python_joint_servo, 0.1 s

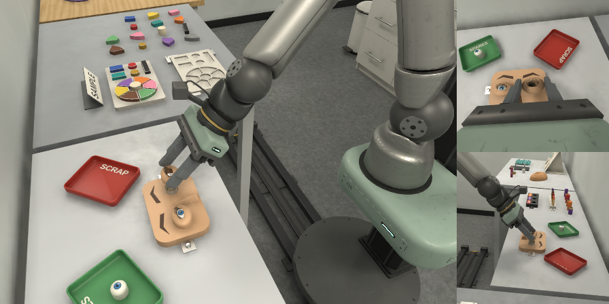R joints -122 -15 -126 128 -98 5 -95, 562 -65 62, 69 0 -72, 0 -100 0, 47. Torso joints 344. Camera 619 379 513, -27 -68 -68, -93 37 0
arm.servo_j([-2.123, -0.270, -2.205, 2.228, -1.710, 0.087, -1.652])
arm.gripper.move(0.047)
torso.move(0.344)

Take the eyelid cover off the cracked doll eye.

arm.servo_j([-1.924, -0.291, -2.049, 2.228, -1.370, 0.090, -2.051])
arm.gripper.move(0.035)
